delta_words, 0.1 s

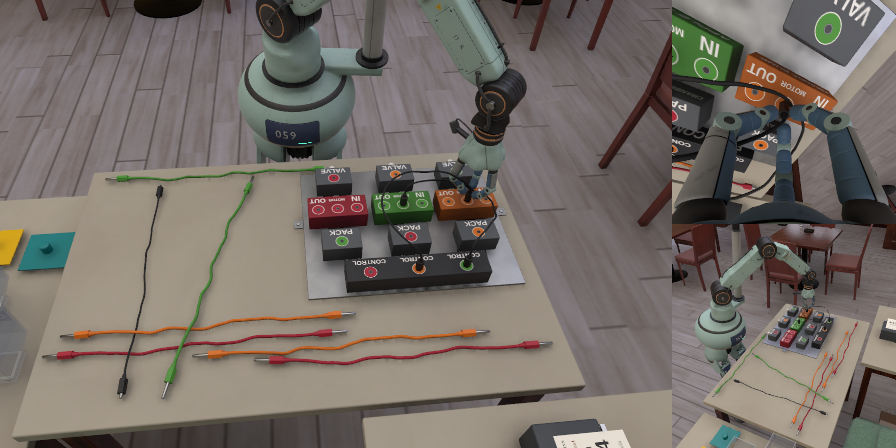R 312 797 784, 0 100 0, 100 0 4, 16, tips 0 -16 147, 14 8 146, -13 8 146. Base. Camera 884, 1 76 65, 100 -1 0

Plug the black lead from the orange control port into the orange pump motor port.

R up 23 open 6t500497500i502501500m497502501
